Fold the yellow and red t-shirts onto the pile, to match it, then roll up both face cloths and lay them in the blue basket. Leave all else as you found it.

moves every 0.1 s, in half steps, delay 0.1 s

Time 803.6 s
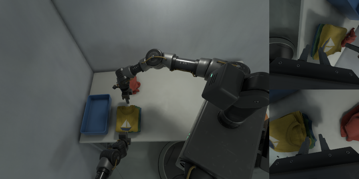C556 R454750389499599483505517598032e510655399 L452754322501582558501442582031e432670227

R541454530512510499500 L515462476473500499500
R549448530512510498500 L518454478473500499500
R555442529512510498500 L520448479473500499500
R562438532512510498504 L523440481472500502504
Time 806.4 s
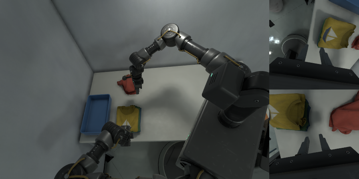C556 R472733397488598485474511596034e533638426 L459733315501597525502475597039e428643250

R493514487488466513500
R493514487488466513500e508510507
R491514488490466512500
R491512486490466512497
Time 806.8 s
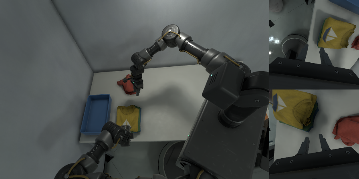C556 R471736395484595474449515584034e535641428 L460733315501597525502475597039e428643250

R493512485490464512500
R493514487490466512496
R493514487490466512500
R495514487490466512500
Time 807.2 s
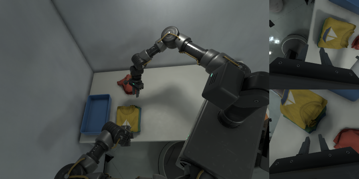C556 R469739392484592464429515569030e535643428 L459733315501597525502475597039e428643250

R495512487490466512500
R495514487488466513500
R495514487490466512497
R495514487490466512500
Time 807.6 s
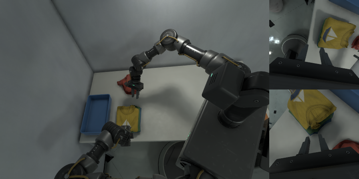C556 R468742389486587453414512549027e533647426 L459733315501597525502475597039e428643250

R493512487490466512500
R495514487490464512500
R495512487490466512500
R496512489490466512497
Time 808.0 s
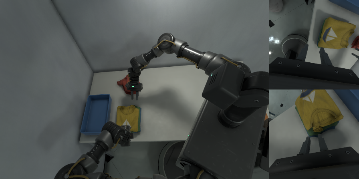C556 R467744387491583445404507526027e529650423 L459733315501597525502475597039e428643250

R496512489490466512500
R498512488490468510500
R498508492493478508500
hold
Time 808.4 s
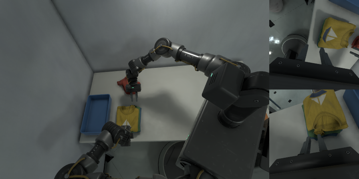C556 R466747384498579438400501503024e525653418 L459733315501597525502475597039e428643250

R500500500
hold
hold
R499514488
